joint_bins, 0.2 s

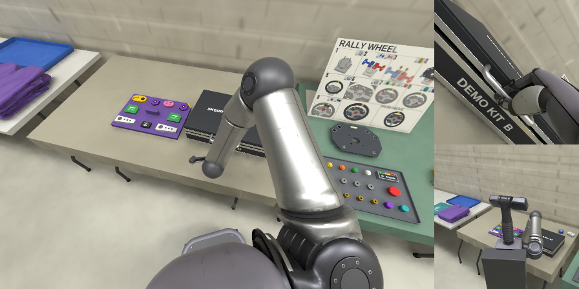R joints 116 3 22 121 43 79 -13, 479 -133 80, 37 -21 -90, 77 -47 43, 0, tips 14 39 103, 21 43 106, 6 39 102, -8 37 47. Torso joints 744. Base. Head -14 57. Camera 121 -20 663, 52 -13 -84, -25 -97 0

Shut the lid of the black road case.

126 128 128 126 128 128 128 0 128 110 139 133 142 135 129 132 131 128 128 128 128 128 128 128 128 128
